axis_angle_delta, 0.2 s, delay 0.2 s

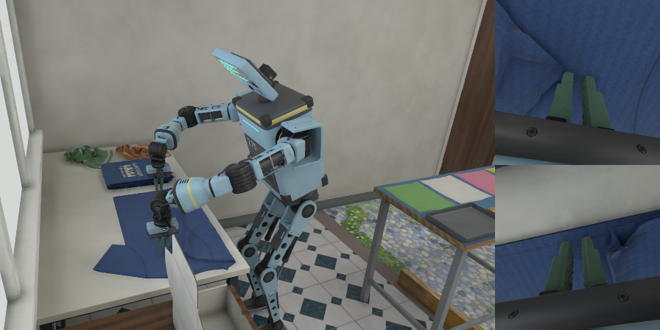R 515 -247 829, 0 1 -100, -100 1 0, 12. L 613 262 827, -1 0 -100, 100 0 -1, 12. Base. Camera 889 1541 1769, -40 -82 -40, -91 41 6

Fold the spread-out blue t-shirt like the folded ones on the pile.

right position: 3.0 0.0 3.2; gripper: 2.7
left position: 2.0 0.0 2.8; rotation: 0.94 -0.34 -0.04 0.6; gripper: 2.7
base: 0.0 0.0 0.0
